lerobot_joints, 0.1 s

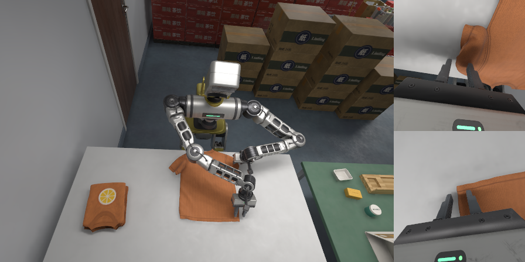R joints 75 -22 -83 43 48 -79 67, 539 152 835, 42 -3 -91, 0 -100 3, 33. L joints 60 59 -76 136 88 -95 75, 236 188 835, -27 -4 -96, 0 -100 4, 37. Torso joints 354. Base. Camera 838 -180 1892, -62 9 -78, 2 99 10
{"right_j1.pos": 75.0, "right_j2.pos": -21.6, "right_j3.pos": -83.4, "right_j4.pos": 43.3, "right_j5.pos": 48.1, "right_j6.pos": -79.2, "right_j7.pos": 66.7, "right_grip.pos": 30, "left_j1.pos": 60.4, "left_j2.pos": 59.3, "left_j3.pos": -75.7, "left_j4.pos": 136.4, "left_j5.pos": 87.5, "left_j6.pos": -94.7, "left_j7.pos": 75.5, "left_grip.pos": 33, "t1.pos": 353.9, "forward.pos": 0.0, "left.pos": 0.0, "turn_left.pos": 0.0}

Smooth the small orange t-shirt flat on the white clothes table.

{"right_j1.pos": 74.1, "right_j2.pos": -22.7, "right_j3.pos": -84.1, "right_j4.pos": 40.8, "right_j5.pos": 47.4, "right_j6.pos": -78.0, "right_j7.pos": 65.9, "right_grip.pos": 30, "left_j1.pos": 58.6, "left_j2.pos": 60.2, "left_j3.pos": -76.3, "left_j4.pos": 135.8, "left_j5.pos": 85.6, "left_j6.pos": -92.5, "left_j7.pos": 73.6, "left_grip.pos": 33, "t1.pos": 354.0, "forward.pos": -0.1, "left.pos": 0.0, "turn_left.pos": 0.0}
